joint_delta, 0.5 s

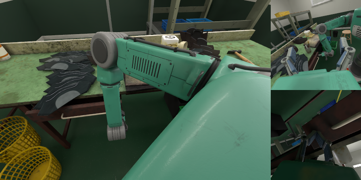R joints 94 -4 16 109 44 84 44, 474 -284 40, 71 -53 -47, 69 37 63, 0. L joints 139 29 28 93 50 -73 63, 499 115 547, -19 -98 -7, -98 19 0, 116. Torso joints 239. Base. Camera 98 -55 624, 49 -52 -70, -72 -70 0

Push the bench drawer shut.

R502512489480487475489500 L497497501495501499502500 B500500500
